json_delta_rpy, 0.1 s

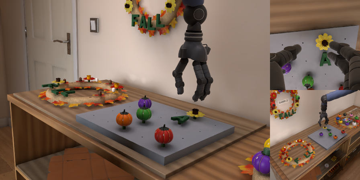R 799 -489 126, 1 0 -100, -46 -89 0, 69, tips 0 -46 177, 15 45 179, -15 44 178. Camera -162 -802 372, 85 47 -24, 49 -87 3

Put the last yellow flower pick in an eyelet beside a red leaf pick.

{"arm": {"position": {"x": -2.8, "y": -6.4, "z": -8.4}, "rotation": {"roll": -0.5, "pitch": 0.1, "yaw": 2.4}, "grip": 0.46}}
